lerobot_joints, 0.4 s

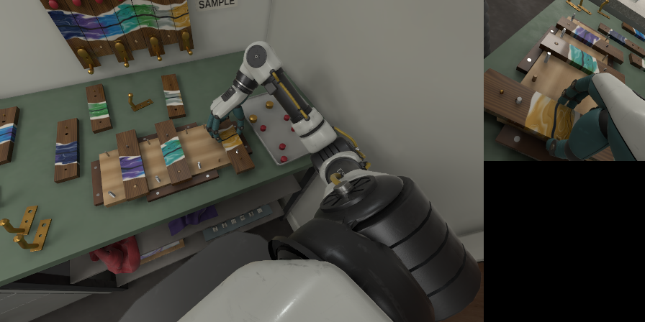R joints 24 43 108 89 -106 -39, 415 -288 38, -19 8 -98, 27 96 3, 49, tips 15 14 125, 24 78 126, 6 78 125, -10 42 56, -22 41 51. Torso joints 292. Base. Head -39 54. Camera 85 -50 528, 40 -36 -84, -62 -78 5
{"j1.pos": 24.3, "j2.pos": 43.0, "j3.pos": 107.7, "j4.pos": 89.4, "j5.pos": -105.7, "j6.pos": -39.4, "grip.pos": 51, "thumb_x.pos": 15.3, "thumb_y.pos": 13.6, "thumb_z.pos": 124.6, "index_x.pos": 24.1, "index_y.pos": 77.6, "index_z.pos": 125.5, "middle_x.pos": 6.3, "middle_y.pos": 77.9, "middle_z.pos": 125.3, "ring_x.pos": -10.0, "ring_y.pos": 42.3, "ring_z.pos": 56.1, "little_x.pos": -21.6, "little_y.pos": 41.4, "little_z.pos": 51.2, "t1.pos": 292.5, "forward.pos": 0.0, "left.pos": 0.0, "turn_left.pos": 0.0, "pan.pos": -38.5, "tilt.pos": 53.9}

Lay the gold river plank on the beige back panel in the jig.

{"j1.pos": 24.1, "j2.pos": 42.7, "j3.pos": 107.2, "j4.pos": 88.9, "j5.pos": -105.6, "j6.pos": -40.1, "grip.pos": 37, "thumb_x.pos": 16.3, "thumb_y.pos": 13.6, "thumb_z.pos": 124.5, "index_x.pos": 24.1, "index_y.pos": 76.7, "index_z.pos": 125.6, "middle_x.pos": 6.3, "middle_y.pos": 76.9, "middle_z.pos": 125.3, "ring_x.pos": -10.1, "ring_y.pos": 42.5, "ring_z.pos": 55.8, "little_x.pos": -21.0, "little_y.pos": 40.5, "little_z.pos": 52.0, "t1.pos": 292.5, "forward.pos": 0.0, "left.pos": 0.0, "turn_left.pos": 0.0, "pan.pos": -38.5, "tilt.pos": 53.9}
